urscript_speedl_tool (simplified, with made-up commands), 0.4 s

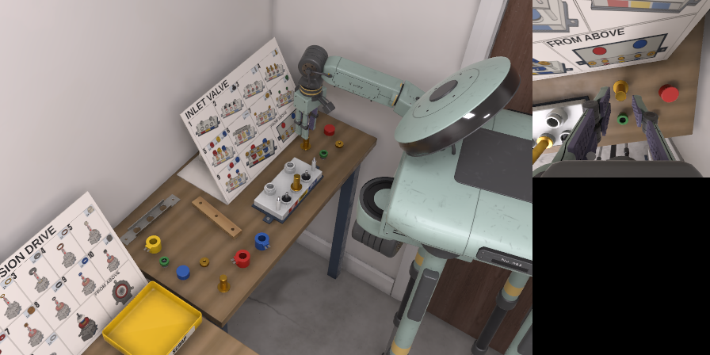R 145 1339 1391, 0 100 0, 71 0 70, 33. Base. Camera 2178, 1 75 66, 100 -2 0

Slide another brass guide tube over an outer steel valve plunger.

speedl(in_tool([0.000, 0.000, 0.079, 0.00, 0.00, 0.00]), a=5)
rq_move(185)
set_base([0.000, 0.000, 0.000])
